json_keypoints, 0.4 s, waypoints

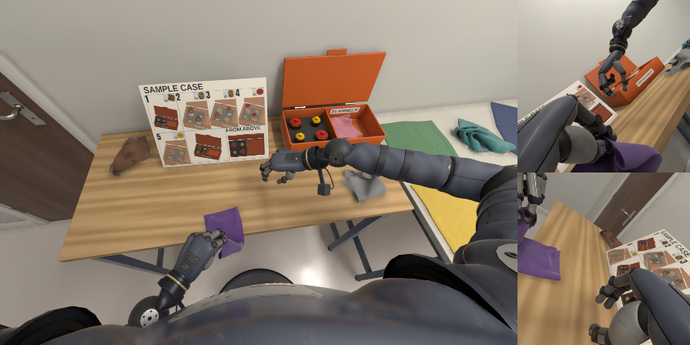R 436 -99 963, 9 24 -97, 33 91 26, 28, tips 15 25 124, 24 69 125, 6 69 125, -10 40 66, -22 39 59. L 271 75 945, 51 -40 -76, -60 47 -65, 0, tips 13 -41 125, 25 -49 125, 6 -52 126, -10 -43 56, -22 -42 51. Base. Head -8 58. Camera 121 -6 1525, 52 -7 -85, -14 -99 0
{"right": {"points": [425.4, -128.3, 1078.8, 428.5, -121.1, 956.6, 444.5, -77.2, 969.2], "thumb": [15.3, 25.3, 124.1], "index": [23.7, 68.7, 125.4], "middle": [6.1, 68.8, 124.7], "ring": [-9.6, 39.9, 65.8], "little": [-21.7, 39.0, 59.1]}, "left": {"points": [210.1, 123.4, 1036.4, 264.9, 79.9, 938.4, 276.9, 70.4, 951.4], "thumb": [13.5, -40.7, 125.5], "index": [24.7, -49.4, 125.5], "middle": [6.3, -52.2, 126.1], "ring": [-10.0, -42.8, 55.7], "little": [-21.9, -42.0, 50.6]}, "base": [0.0, 0.0, 0.000], "head": [-0.138, 1.013]}

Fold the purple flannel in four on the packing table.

{"right": {"points": [423.8, -130.6, 1079.4, 427.0, -123.2, 957.2, 443.1, -79.1, 970.0], "index": [23.7, 68.5, 125.4], "middle": [6.4, 69.2, 124.7], "little": [-20.7, 39.0, 58.3]}, "left": {"points": [227.0, 116.4, 1048.6, 268.7, 82.0, 941.0, 281.7, 71.0, 951.5], "thumb": [21.3, -86.9, 98.2], "index": [16.4, -27.7, 113.8], "middle": [3.9, -30.2, 112.0], "ring": [-10.0, -42.7, 55.9], "little": [-21.2, -41.2, 51.3]}, "base": [0.0, 0.1, 0.000]}
